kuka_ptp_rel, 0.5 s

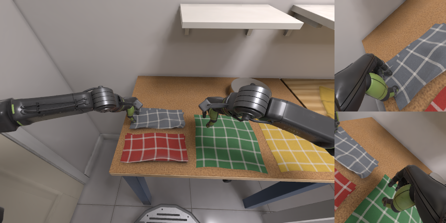R joints 65 51 -65 128 -130 82 -117, 440 -137 887, -1 8 -100, 99 17 0, 17, tips 15 25 125, 15 69 125, 7 44 74, -10 40 66, -22 39 59. L joints 83 51 -98 112 49 -56 66, 504 160 820, -1 -9 -100, -99 17 0, 17, tips 15 -25 124, 15 -70 126, 6 -44 74, -10 -40 66, -22 -39 60. Torso joints 341. Base. Head 2 48. Camera 101 3 1308, 67 2 -74, 3 -100 0

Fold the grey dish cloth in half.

R: GRIP(16.9)
L: PTP_REL {A1 -0.45, A2 -0.06, A3 -0.08, A4 -0.19, A5 -0.49, A6 0.28, A7 0.15}
L: GRIP(17.8)
